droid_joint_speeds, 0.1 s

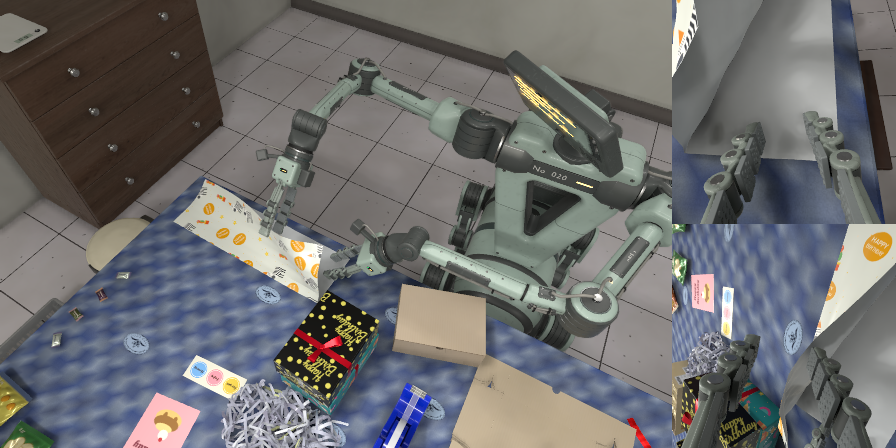R joints 98 108 -82 115 -94 63 102, 485 -538 139, 68 -4 -74, -73 4 -68, 48. L joints 85 -14 -92 79 -106 45 17, 444 -397 22, 11 -69 -71, -99 -16 0, 40. Torso joints 219. Camera 974 -117 972, -54 -28 -79, -47 88 1

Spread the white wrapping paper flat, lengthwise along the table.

[-0.10, -0.62, 0.17, -0.60, 0.01, 0.46, -0.04, 0.52, 0.00, 0.00, 0.00, 0.00, 0.00, 0.00, 0.00, 0.66, 0.000]
